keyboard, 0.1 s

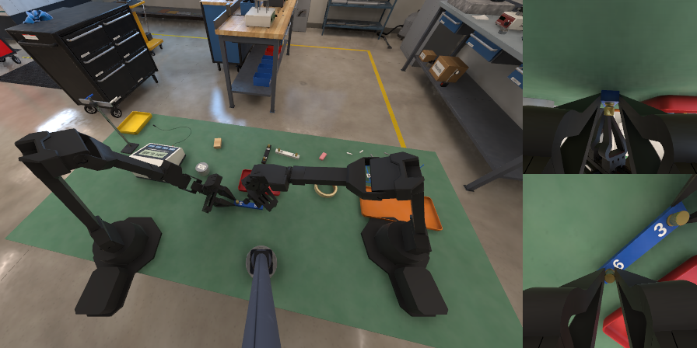R -10 625 294, 1 100 0, -67 1 75, 11. L -113 641 312, 82 56 -13, 16 -1 99, 19. Head 0 55. Camera 1508, 0 82 57, 100 0 0

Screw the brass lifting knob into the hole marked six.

R> e13 x5 L> x5
